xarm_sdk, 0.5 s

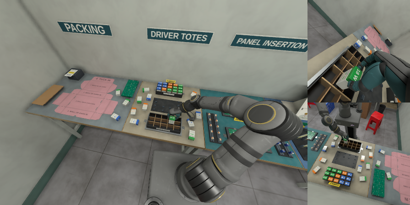R 400 84 114, -2 2 -100, 10 99 2, 21, tips 13 15 104, 12 61 105, 5 37 57. Base. Camera 14 167 752, 62 7 -78, 12 -99 0
arm.set_servo_cartesian([400.2, 83.6, 114.2, 178.7, -1.1, 174.1])
arm.set_gripper_position(221)
arm.move_thumb(12.6, 15.3, 104.2)
arm.move_index(12.4, 61.2, 105.3)
arm.move_middle(5.2, 36.6, 57.0)
base.move(0.0, 0.0, 0.0)

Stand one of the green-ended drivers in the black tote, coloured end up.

arm.set_servo_cartesian([400.9, 83.5, 66.9, 178.7, -1.0, 174.1])
arm.set_gripper_position(69)
arm.move_thumb(12.5, 17.3, 104.2)
arm.move_index(13.0, 59.2, 105.3)
arm.move_middle(5.2, 36.6, 55.6)
